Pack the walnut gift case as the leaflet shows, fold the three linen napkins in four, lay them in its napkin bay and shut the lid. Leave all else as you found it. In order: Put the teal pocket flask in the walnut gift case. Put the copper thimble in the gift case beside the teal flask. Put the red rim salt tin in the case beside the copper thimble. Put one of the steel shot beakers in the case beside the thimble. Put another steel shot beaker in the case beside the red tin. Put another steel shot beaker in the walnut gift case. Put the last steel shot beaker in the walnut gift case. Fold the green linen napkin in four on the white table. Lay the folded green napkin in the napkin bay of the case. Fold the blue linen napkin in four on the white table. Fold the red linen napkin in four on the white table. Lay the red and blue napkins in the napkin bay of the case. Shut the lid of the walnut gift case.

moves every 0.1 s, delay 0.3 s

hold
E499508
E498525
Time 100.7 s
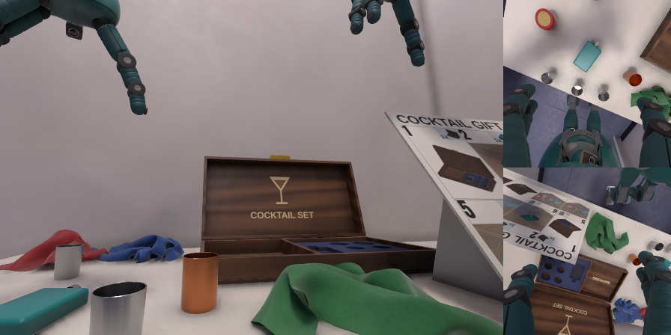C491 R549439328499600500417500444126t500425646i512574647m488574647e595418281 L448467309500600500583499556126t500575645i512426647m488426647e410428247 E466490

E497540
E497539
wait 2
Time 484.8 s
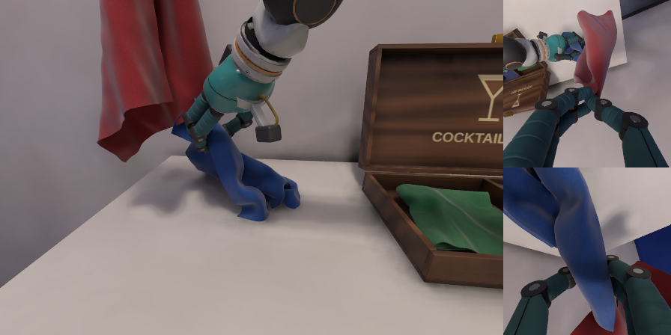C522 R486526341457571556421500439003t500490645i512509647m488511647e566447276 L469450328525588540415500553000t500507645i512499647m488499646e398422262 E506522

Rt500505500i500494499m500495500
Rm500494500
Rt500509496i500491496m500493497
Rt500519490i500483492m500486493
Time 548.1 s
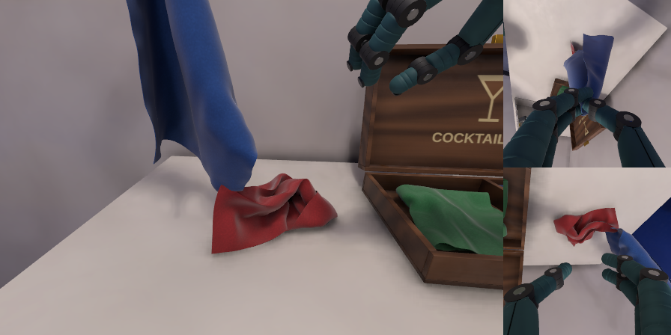C522 R532502309454577545413472460039t500471646i512527647m488527647e611427239 L472462318538591516476493597000t500499644i512499645m488494648e394437270 E506522

L501499499503509503500
L501499499503509503500
L500499499503509503500
L500498499503508504500
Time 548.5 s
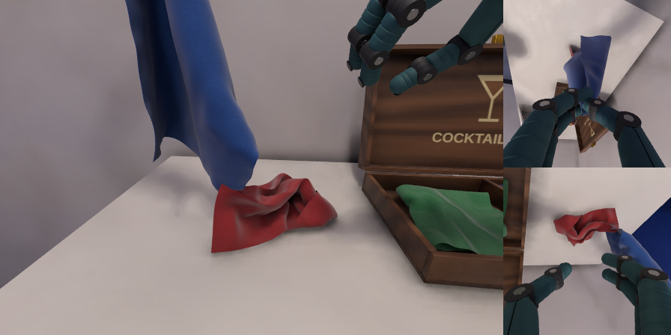C522 R532502309454577545413472460039t500471646i512527647m488527647e611427239 L472461318536592516486488598000t500499644i512499645m488494648e395437271 E506522

L500498499504508504500
L501498499504509503500
L500499499503509503500
L500499499503509503500
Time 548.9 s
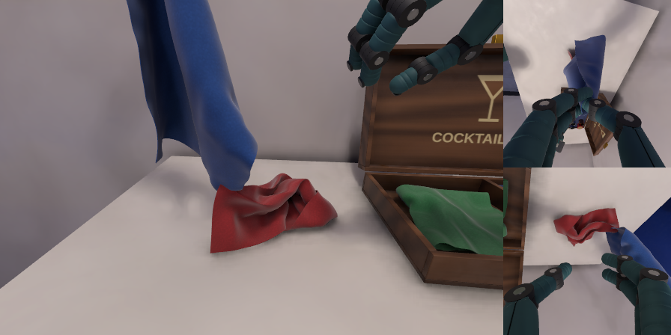C522 R532502309454577545413472460039t500471646i512527647m488527647e611427239 L473460318533593516500483599000t500499644i512499645m488494649e396437272 E506522

L501499499503509503500
L501499498503508504500
L500498499503508504500
L500498499504509503500
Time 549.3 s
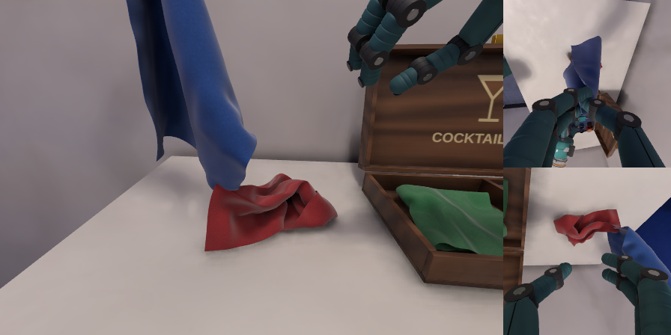C522 R532502309454577545413472460039t500471646i512527647m488527647e611427239 L473460317531594517514478597000t500499644i512499645m488494649e397437272 E506522

L500499499504509503500
L500499499503508503500
L501498499503508503500
L501498499503509504500e502496499
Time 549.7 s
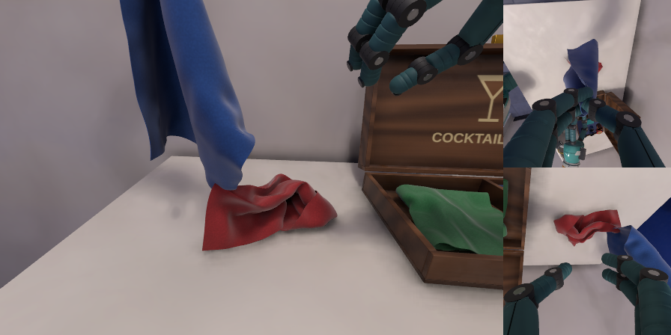C522 R532502309454577545413472460039t500471646i512527647m488527647e611427239 L473459317528594518527474593000t500499644i512499645m488494649e398437273 E506522

L500499499503509504500
L500499499503509503500
L501498499504509503500
L501498499504509503500
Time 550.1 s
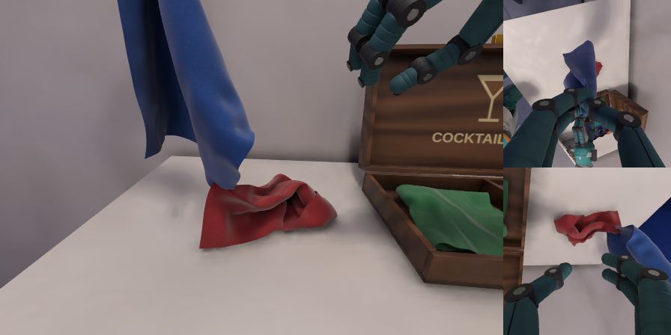C522 R532502309454577545413472460039t500471646i512527647m488527647e611427239 L473458316525595519540472587000t500499644i512499645m488494649e399435273 E506522

L501498498503508503500
L500499498503508504500
L500499499503509504500
L500499499503509503500
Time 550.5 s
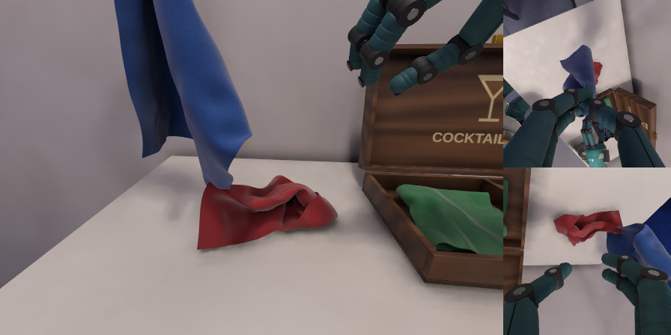C522 R532502309454577545413472460039t500471646i512527647m488527647e611427239 L473458316524595521552469580000t500499644i512499645m488494649e399435273 E506522

L500499499503509503500
L500498499504509503500
L501498499504508504500
L501499498503508504500
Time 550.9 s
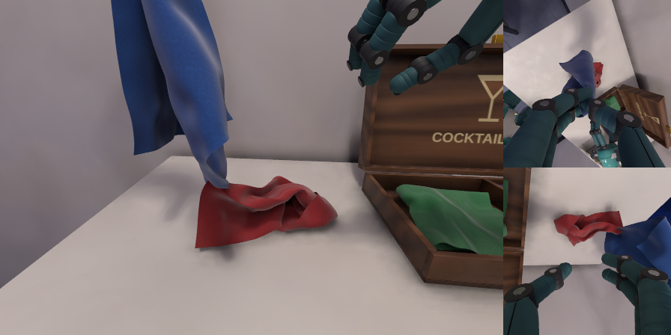C522 R532502309454577545413472460039t500471646i512527647m488527647e611427239 L473457315521595522564469571000t500499644i512499645m488494649e400435273 E506522

L501499498503508503500
L500499499502506502500
L499499500501504501500
hold
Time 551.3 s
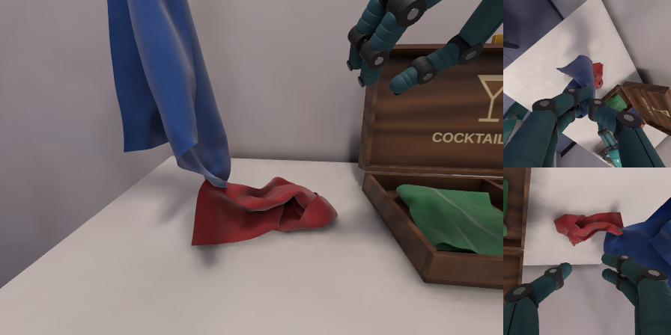C522 R532502309454577545413472460039t500471646i512527647m488527647e611427239 L473457315519595525573469561000t500499644i512499645m488494649e400435274 E506522

hold
hold
hold
hold
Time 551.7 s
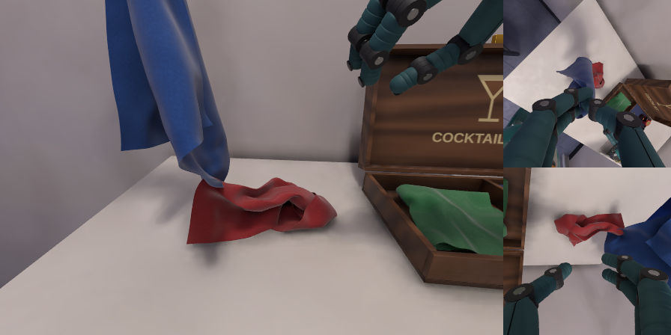C522 R532502309454577545413472460039t500471646i512527647m488527647e611427239 L473456315519595525577469556000t500499644i512499645m488494649e400435274 E506522

hold
hold
hold
hold
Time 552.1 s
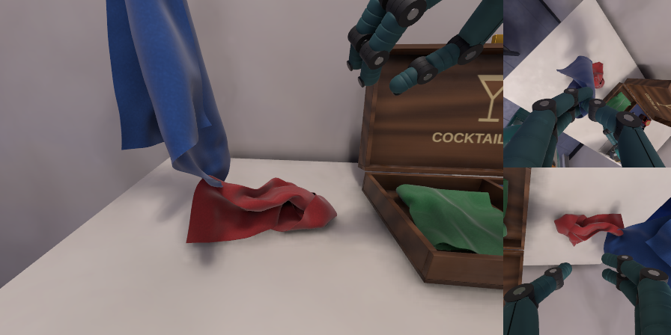C522 R532502309454577545413472460039t500471646i512527647m488527647e611427239 L473456315519595525577469557000t500499644i512499645m488494649e400435274 E506522

hold
hold
hold
hold
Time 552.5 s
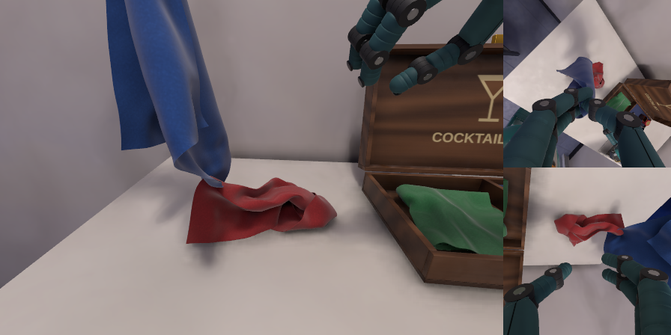C522 R532502309454577545413472460039t500471646i512527647m488527647e611427239 L473456315519595525577469557000t500499644i512499645m488494649e400435274 E506522

hold
hold
hold
hold
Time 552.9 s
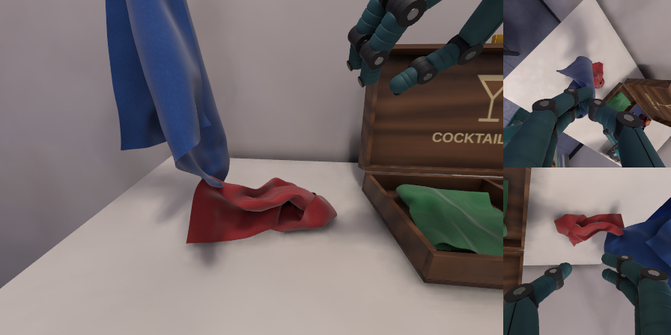C522 R532502309454577545413472460039t500471646i512527647m488527647e611427239 L473456315519595525577469557000t500499644i512499645m488494649e400435274 E506522

R499500500501499500500t500501500m500499500
R498500501501497500500t500505498i500496499m500496499
R497499502502494500500t500503500i500498500m500497500
R496499503503491500500t500506499i500496499m500496499
R495499503504489500500t500499500i500501500m500501500
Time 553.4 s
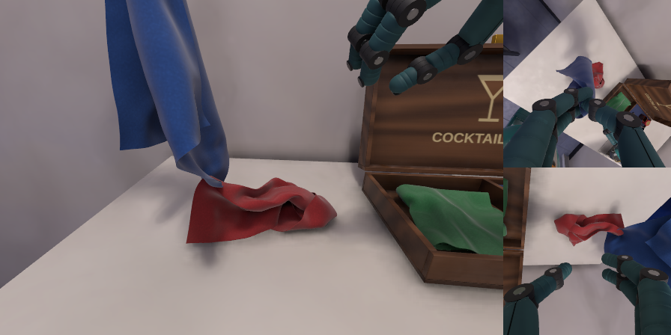C522 R532502309454576545413472459038t500472646i512527647m488527647e611427239 L473456314519595525577469557000t500499644i512499645m488494649e400435273 E506522

R494498503504488500500t500499500i500500501m500501500
R494498504504488501500t500498501i500501501
R493498504504488501500
R493498504505488500500
